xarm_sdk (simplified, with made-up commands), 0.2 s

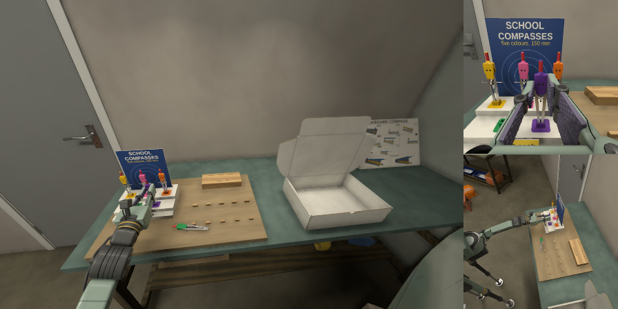R 775 -2 146, 91 -42 0, -42 -91 0, 19. Base. Camera 233 -47 568, 73 -45 -51, -52 -85 0
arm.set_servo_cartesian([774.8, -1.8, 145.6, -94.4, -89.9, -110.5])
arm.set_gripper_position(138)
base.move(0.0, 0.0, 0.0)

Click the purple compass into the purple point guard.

arm.set_servo_cartesian([774.8, -1.7, 139.6, -182.1, -89.8, -22.9])
arm.set_gripper_position(0)
base.move(0.1, 0.1, 0.0)
